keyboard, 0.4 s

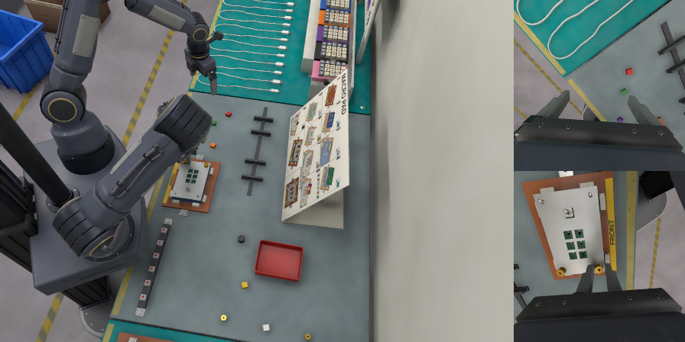R -214 1064 708, 0 100 0, -98 0 18, 21. L -163 985 981, 1 100 0, 66 -1 -75, 110. Base. Camera 1912, 2 85 53, 100 -2 0

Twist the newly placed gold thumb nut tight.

R> d1 q3 x21
